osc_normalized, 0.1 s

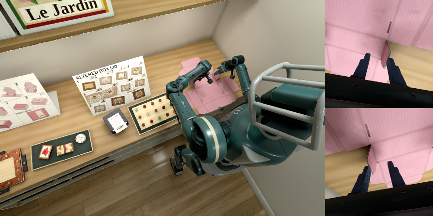R 549 -216 83, 25 14 -96, -17 98 10, 40. L 516 -30 82, 13 -8 -99, -18 98 -10, 39. Base. Camera -33 469 1063, 36 -18 -91, -25 -96 9

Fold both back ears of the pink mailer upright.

[-0.007, 0.054, -0.018, 0.033, 0.027, 0.001, 0.33, 0.011, -0.050, -0.019, -0.039, -0.010, -0.003, 0.34, 0.000, 0.000, 0.000]
